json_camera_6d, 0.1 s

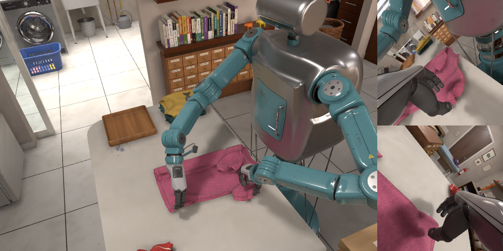R -40 267 1061, -11 83 55, 19 56 -81, 42, tips 15 18 124, 21 75 126, 4 75 125. L 224 225 1064, 7 79 61, 41 54 -74, 39, tips 15 -20 124, 21 -74 125, 4 -74 125. Base. Camera 899, -7 -79 -61
{"right": {"position": [-0.040, 0.267, 1.061], "rotation": [0.976, -0.011, 0.219, 0.187, 0.561, -0.806], "gripper": 0.042, "thumb": [0.015, 0.018, 0.124], "index": [0.021, 0.075, 0.126], "middle": [0.004, 0.075, 0.125]}, "left": {"position": [0.224, 0.225, 1.064], "rotation": [0.908, -0.307, 0.284, 0.412, 0.536, -0.737], "gripper": 0.039, "thumb": [0.015, -0.020, 0.124], "index": [0.021, -0.074, 0.125], "middle": [0.004, -0.074, 0.125]}, "base": [0.000, 0.000, 0.000]}

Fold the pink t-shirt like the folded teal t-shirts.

{"right": {"position": [-0.039, 0.279, 1.067], "rotation": [0.974, -0.016, 0.225, 0.195, 0.559, -0.805], "gripper": 0.042, "thumb": [0.016, 0.019, 0.124], "index": [0.021, 0.076, 0.126], "middle": [0.004, 0.075, 0.125]}, "left": {"position": [0.227, 0.239, 1.076], "rotation": [0.908, -0.306, 0.285, 0.412, 0.536, -0.737], "gripper": 0.039, "thumb": [0.015, -0.020, 0.124], "index": [0.021, -0.074, 0.125], "middle": [0.004, -0.074, 0.125]}, "base": [0.000, 0.000, 0.000]}
